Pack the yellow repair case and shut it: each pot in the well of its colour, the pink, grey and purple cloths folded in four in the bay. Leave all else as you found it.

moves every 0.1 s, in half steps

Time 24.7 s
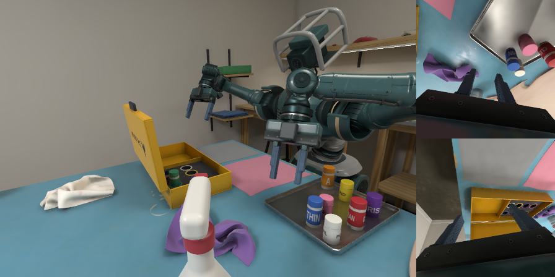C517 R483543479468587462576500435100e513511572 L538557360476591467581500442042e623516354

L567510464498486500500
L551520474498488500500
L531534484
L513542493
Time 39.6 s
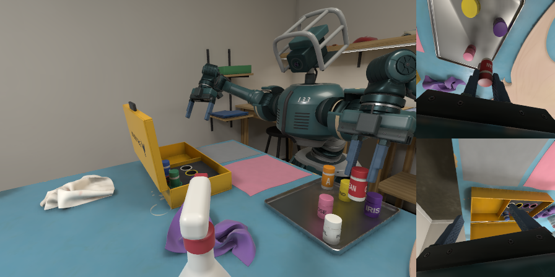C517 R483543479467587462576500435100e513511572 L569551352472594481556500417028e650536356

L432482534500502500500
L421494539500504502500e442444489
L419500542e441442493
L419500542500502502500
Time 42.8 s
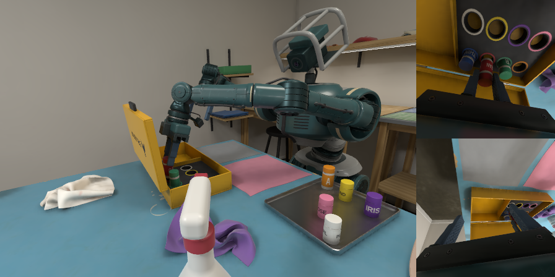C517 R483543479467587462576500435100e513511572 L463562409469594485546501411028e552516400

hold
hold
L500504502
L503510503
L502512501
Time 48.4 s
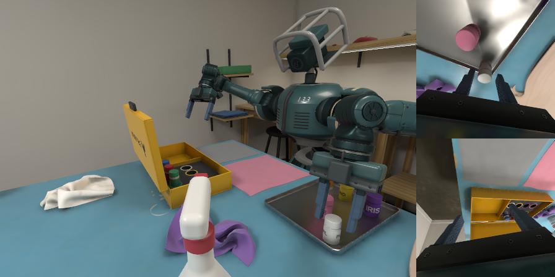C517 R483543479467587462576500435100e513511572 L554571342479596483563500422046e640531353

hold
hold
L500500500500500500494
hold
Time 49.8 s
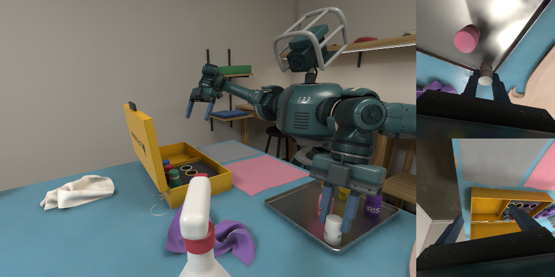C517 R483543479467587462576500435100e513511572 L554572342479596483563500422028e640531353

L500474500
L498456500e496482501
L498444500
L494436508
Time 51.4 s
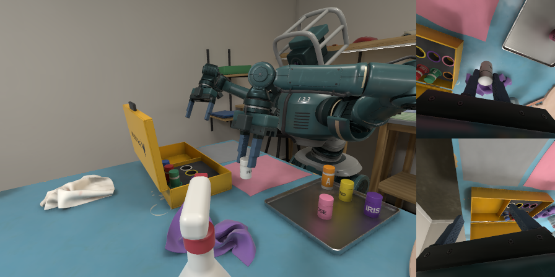C517 R483543479467587462576500435100e513511572 L516554382477596485555500417028e600508360

L432500571500504500500
L432500571500506500500
L432500571500506502500
L432500571500506502500
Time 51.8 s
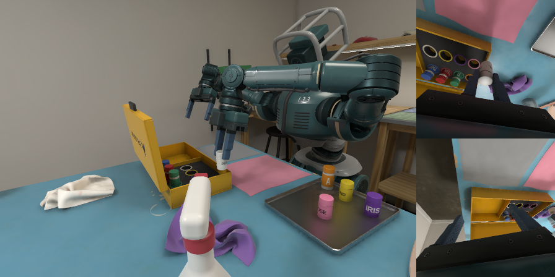C517 R483543479467587462576500435100e513511572 L502554397477596486552500415028e584505369

L432500571
L432500571500506500500
L432502569e435498566
L434502569500506502500
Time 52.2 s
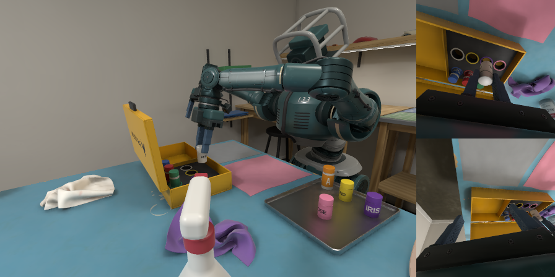C517 R483543479467587462576500435100e513511572 L488555413477596487549500413028e568505382

L434500569500506502500
L439502564
L446506558499504502500
L462518540
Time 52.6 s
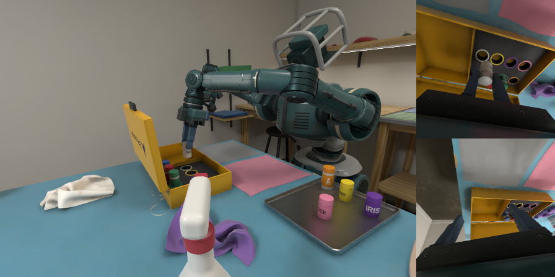C517 R483543480467587462576500435100e513511572 L476556426476596487546500411028e557507398

L478530522500502500500
L492538508
L499536502
L500526500
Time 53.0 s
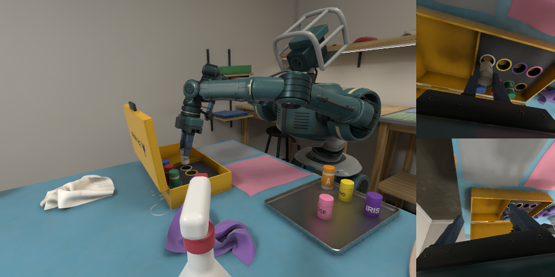C517 R483543479467587462576500435100e513511572 L474563428476596487546500411028e554511400

L500516498
L500508500
hold
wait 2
L502508500
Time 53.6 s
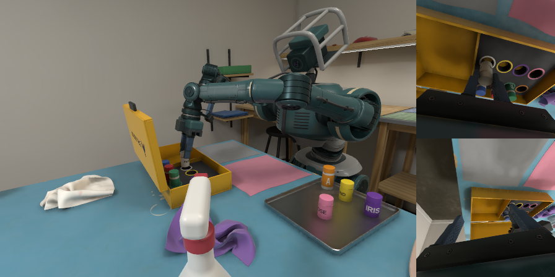C517 R483543479467587462576500435100e513511572 L474565428476596487546500411028e554512400

L504514499
L504514499
L502512500
L500512500
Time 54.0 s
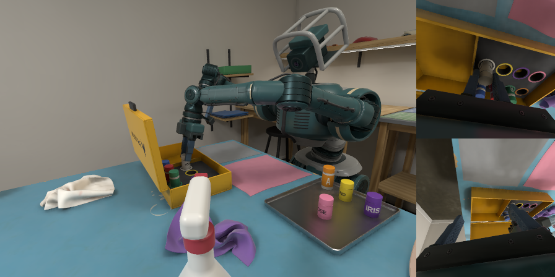C517 R483543479467587462576500435100e513511572 L474568428476596488546500411028e554513399

L500512500
L500514500
L500516500
L500514500
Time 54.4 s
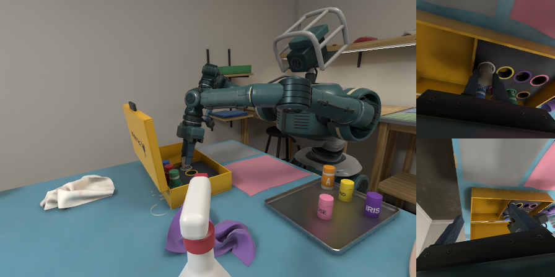C517 R483543479467587462576500435100e513511572 L474571428476596487546500411028e554515399

L500510500
L500506500
hold
hold
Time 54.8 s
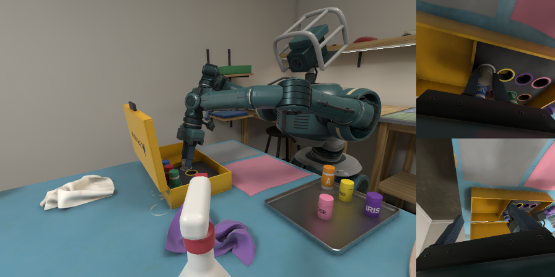C517 R483543479467587462576500435100e513511572 L474572428476596488546500411028e553515398

hold
L500500500500500500510
L500500500500500500507
hold
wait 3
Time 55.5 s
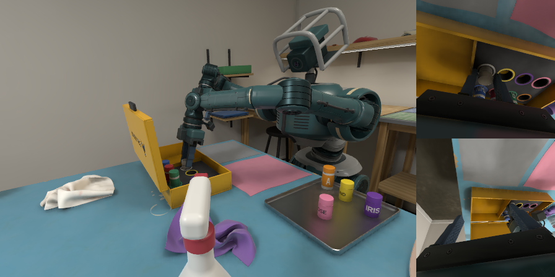C517 R483543479467587462576500435100e513511572 L474572428476596488546500411035e553515398

L500488500
L500474500
L500458500
L502450500
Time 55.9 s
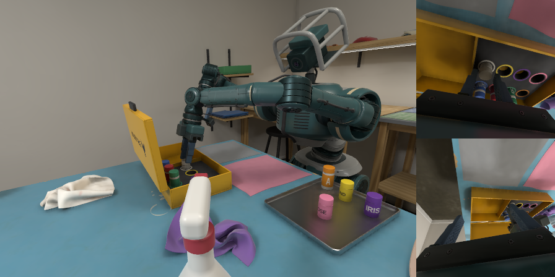C517 R483543479467587462576500435100e513511572 L474567428476596488546500411035e554513399

L513444493
L529450485
L554468475501502498500e540466454
L574488466503502495507
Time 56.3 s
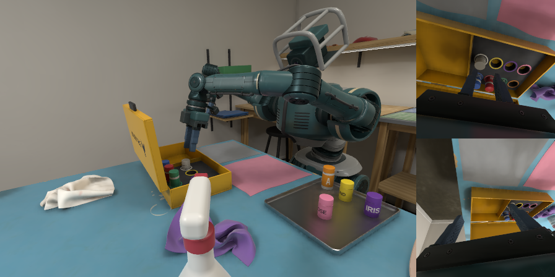C517 R483543479468587462576500435100e513511572 L481557425476596488545500411035e559507394

L583498460
L585500460503500495500
L585500461503502493500
L585502461
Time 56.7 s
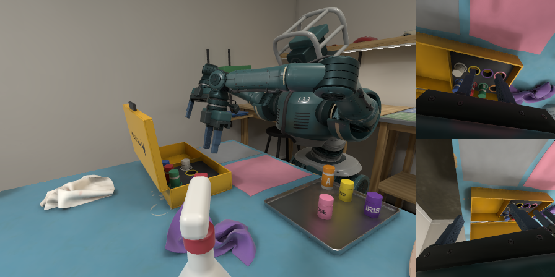C517 R483543479468587462576500435100e513511572 L499557416479597490544500410042e572504379

L585502460503502495500
L587502459503500493500
L585500460503500493500e573502454
L585500461e576504457
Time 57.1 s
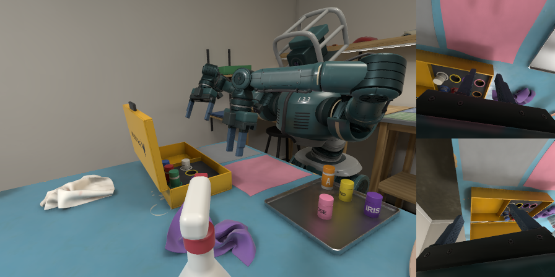C517 R483543479468587462576500435100e513511572 L515557409482598491544500410042e587505367

L587502459503502495500e579512459
L587502459503502493500
L587502459503500493500
L587500461503500493500
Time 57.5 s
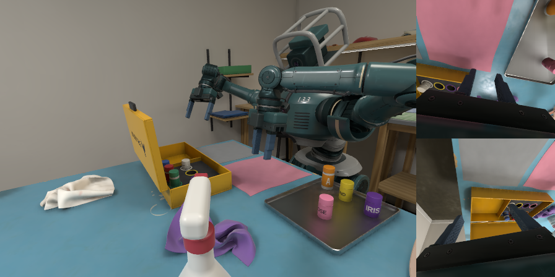C517 R483543479468587462576500435100e513511572 L533557400485599493543500410042e605508359

L585500460
L585500460501502494500
L587502459503502493500
L585502460503502493500
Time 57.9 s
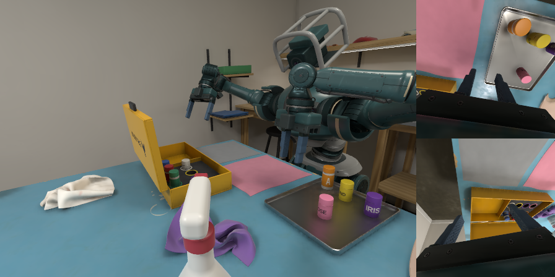C517 R483543479468587462576500435100e513511572 L553557390488599495542500409042e623517354

L587500459
L587500459503500495500
L585502461503500493500
L582504462503502493500
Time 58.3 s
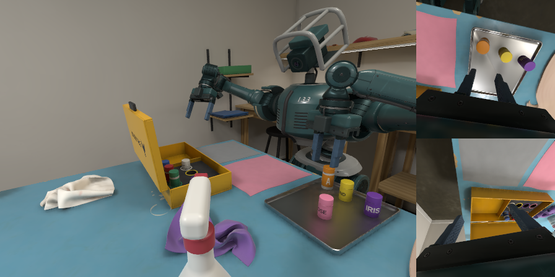C517 R483543479468587462576500435100e513511572 L572557381491600497541501409042e641528354

L565516470
L544532479501500496500
L522546489
L507550496
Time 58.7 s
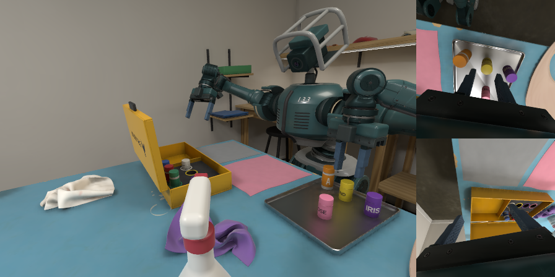C517 R483543479468587462576500435100e513511572 L582563376494600498541501409042e652538357

L501544498
L502536500
L500524500
L500514500
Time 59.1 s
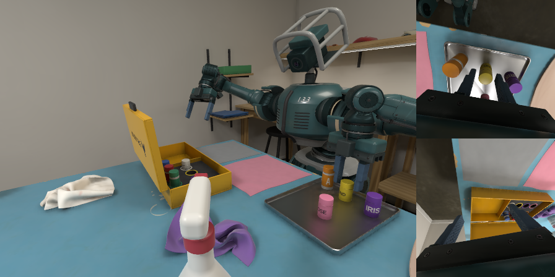C517 R483543479467587462576500435100e513511572 L582571376494600498541500409042e654540358

L500506500
L500502500
hold
L500500500500500500494
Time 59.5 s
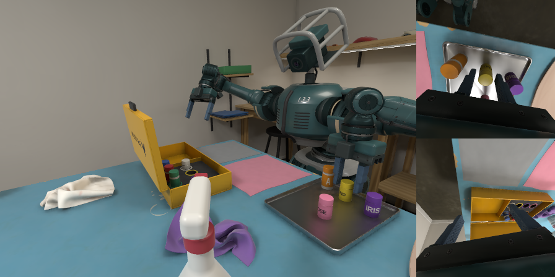C517 R483543479467587462576500435100e513511572 L582572376494600498541500409042e654540358

L500500500
L500500500500500500494
hold
L500500500500500500494
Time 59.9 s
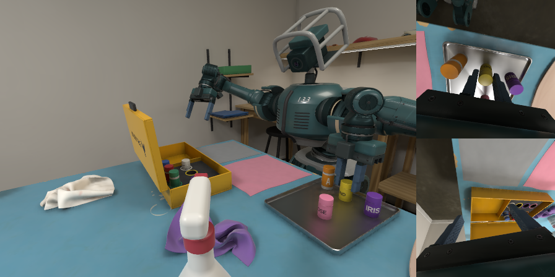C517 R483543479467587462576500435100e513511572 L582572376494600498541500409028e654540358

hold
L500500500500500500494
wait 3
L500488500
L500474500
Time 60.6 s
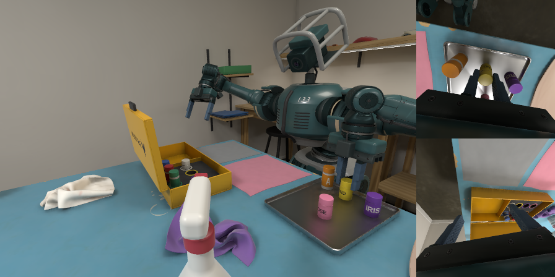C517 R483543479467587462576500435100e513511572 L582570376494600498541500409028e654540358

L498458500
L498446500
L496432501
L489428505
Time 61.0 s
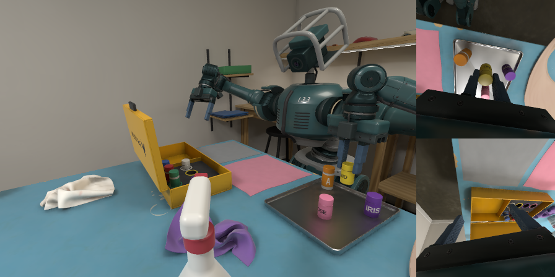C517 R483543479467587462576500435100e513511572 L581558376494600497541500409028e650536356

L464444515
L440468522e441438487
L421486531
L415496532499498502500
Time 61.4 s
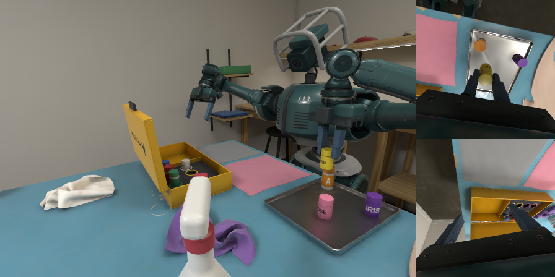C517 R483543479467587462576500435100e513511572 L568551382495600497541500409028e638524354

L410502536
L408502536500498502500
L408502536e414452512
L407502534e414456518
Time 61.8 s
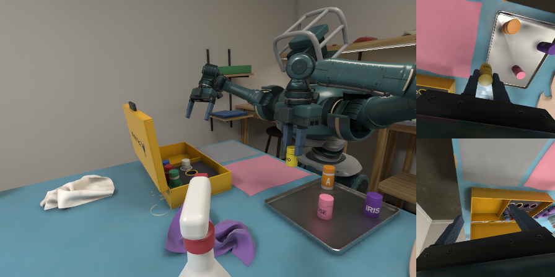C517 R483543479467587462576500435100e513511572 L549552390495600497542500409028e619513355

L409502534e415464522
L410502536500498502500
L410502536
L409502534
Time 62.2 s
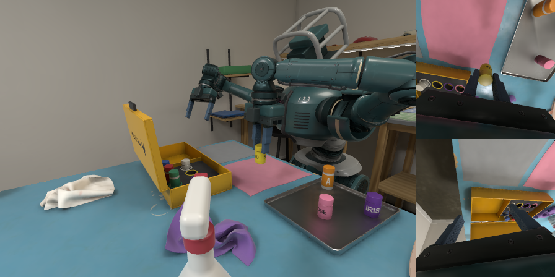C517 R483543479467587462576500435100e513511572 L530552398494600497543500410028e600506361

L411502533
L409502534500498502500
L410502536e422490551
L411502533
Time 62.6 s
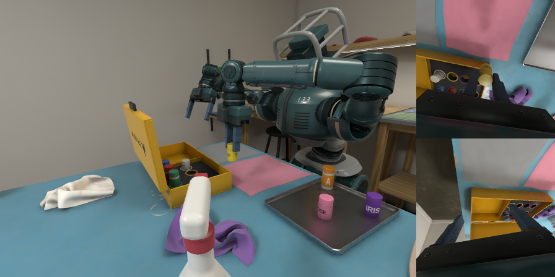C517 R483543479467587462576500435100e513511572 L511552406494600497544500410028e582504370

L409502534498498500500
L409502534
L411502533
L413504533500500502500
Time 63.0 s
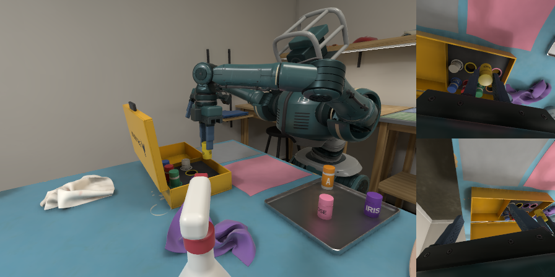C517 R483543479467587462576500435100e513511572 L491552413495600497545500411028e566505385

L422510528500498502500
L440518522
L460532513
L481542505
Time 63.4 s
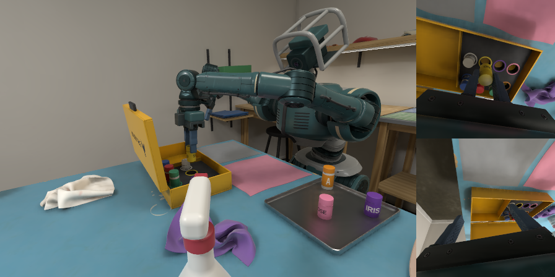C517 R483543480467587462576500435100e513511572 L480557418494600497546500411028e555510398

L494544499
L498538499
L500528498
L500516498
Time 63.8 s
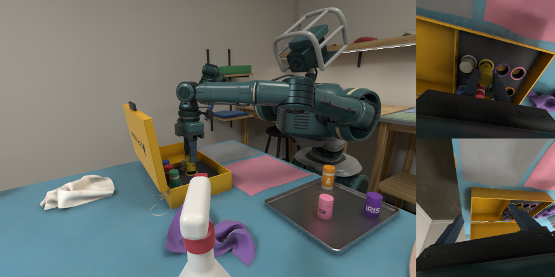C517 R483543479467587462576500435100e513511572 L480565418494600497546500411028e555514397

L500506500
L500504500
hold
hold
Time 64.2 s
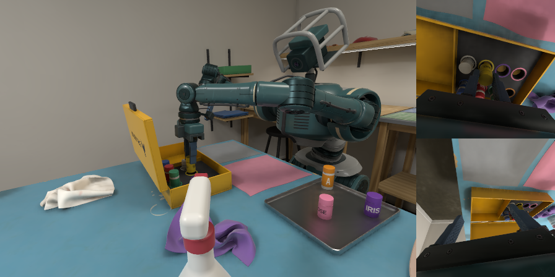C517 R483543479467587462576500435100e513511572 L480565418494600497546500411028e555515396

L500504500
L500510500
L500512498
L500512498
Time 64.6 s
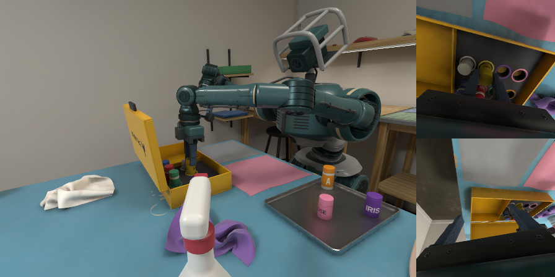C517 R483543479467587462576500435100e513511572 L480567418494600497546500411028e555515396

L500512500
L502512500
L500514500
L500516500
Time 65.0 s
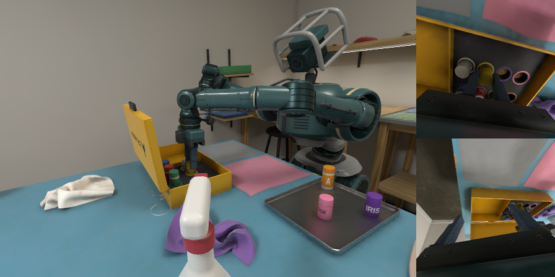C517 R483543479467587462576500435100e513511572 L480570418494600497546500411028e554517395

L500514502
L500510500
L500506500
hold
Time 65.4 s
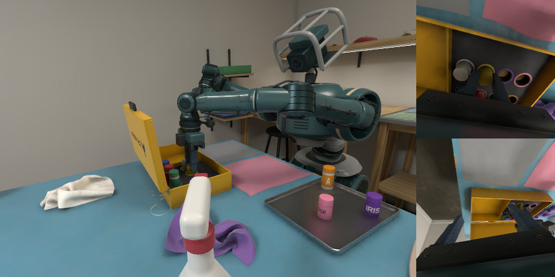C517 R483543479467587462576500435100e513511572 L480572418494600497546500411028e554518395

hold
L500500500500500500510
L500500500500500500506
hold
hold
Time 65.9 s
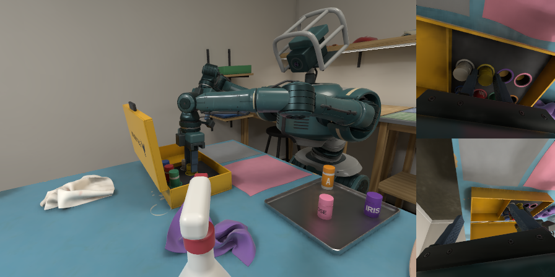C517 R483543479467587462576500435100e513511572 L480572418494600497546500411034e554518395

hold
hold
L500488500
L500476500
L500458502
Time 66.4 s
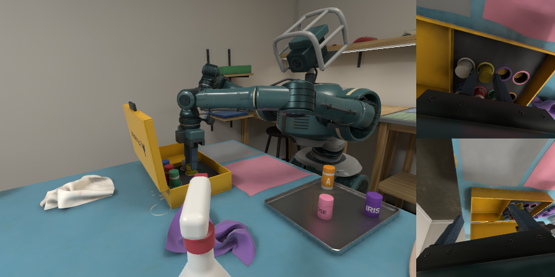C517 R483543479467587462576500435100e513511572 L480570418494600497546500411034e555517395

L502448500e505470511
L515444492
L531450482500498500500
L555470471500496500500
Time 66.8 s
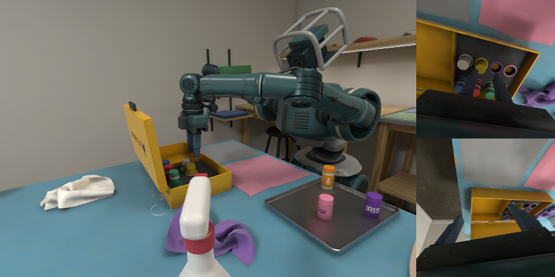C517 R483543479467587462576500435100e513511572 L484558415494600497547500411034e558510394

L573488460500496500510
L582498456500496500500
L584500456500496500500
L584500456500494500500
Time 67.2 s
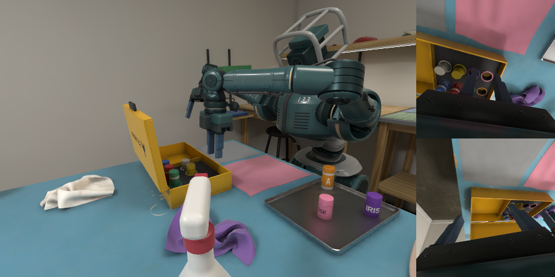C517 R483543479468587462576500435100e513511572 L502557406493600496549500413034e572506378

L586500455
L586500455500496500500e580494448
L584500456500494500500
L584500456500494498500
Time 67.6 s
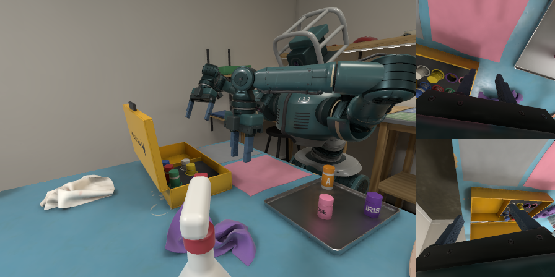C517 R483543479468587462576500435100e513511572 L520557396492600496553501415044e589506365

L586502453500496498500
L586502453500496500500
L586500455500494500500
L586500455
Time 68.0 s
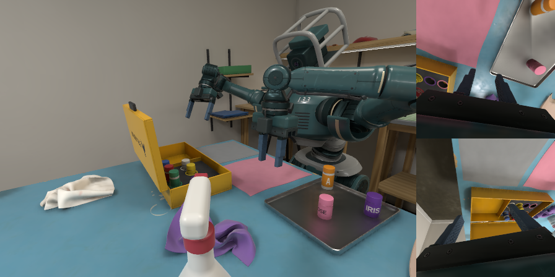C517 R483543479468587462576500435100e513511572 L536557387492600496555501417044e608510357

L586500455500496498500
L586500455500496498500e588530488
L584500456498494499500
L584500456
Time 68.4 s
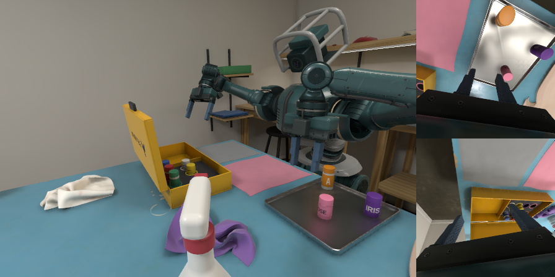C517 R483543479468587462576500435100e513511572 L556557376492600494558500419044e627518354

L584500456500496500500
L586500455500494500500
L586500455500494498500
L586502455500494498500
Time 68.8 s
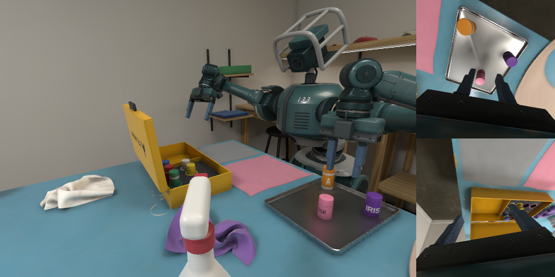C517 R483543479468587462576500435100e513511572 L572557368492599494561500421044e645531355

L582504456
L564516465500496498500
L544532477
L524544488
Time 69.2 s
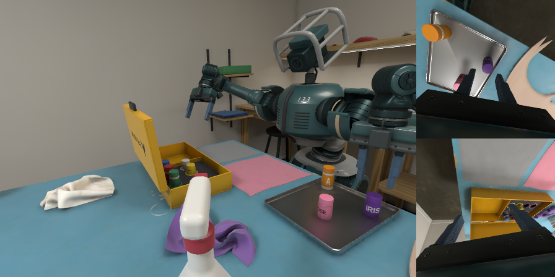C517 R483543479468587462576500435100e513511572 L586562360492599494563500422044e656543359

L509550494
L501546498e512522509
L500538500
L500524500
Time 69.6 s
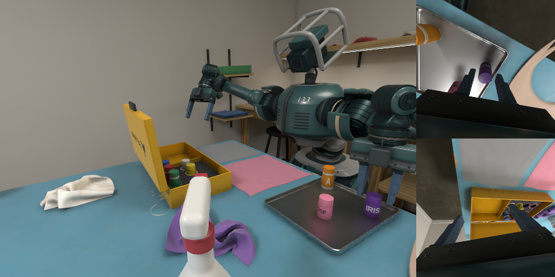C517 R483543479468587462576500435100e513511572 L587571360492600494563500422044e659548361

L500514500
L500506500
hold
hold
L500500500500500500494
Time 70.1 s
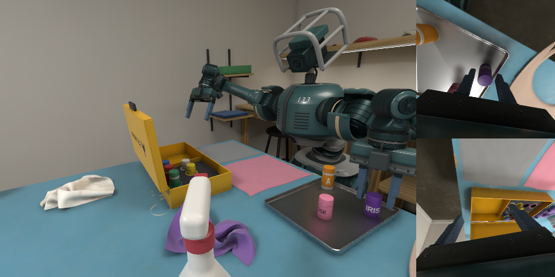C517 R483543479467587462576500435100e513511572 L587572360492600494563500422044e660548362

hold
hold
L500500500500500500494
hold
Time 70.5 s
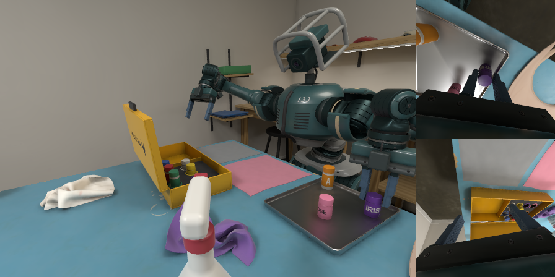C517 R483543479467587462576500435100e513511572 L587572360492599494563500422032e660548362

L500500500500500500494
hold
L500500500500500500494
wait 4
L500488500
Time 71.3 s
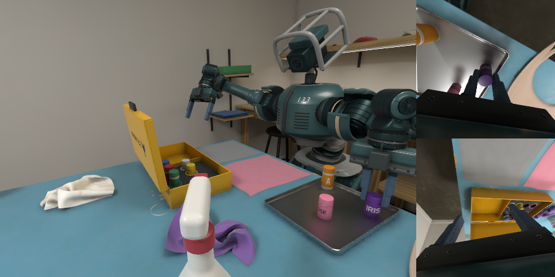C517 R483543479467587462576500435100e513511572 L587572360492600494563500422028e660548362

L500474500
L498458500
L498448500
L498452500
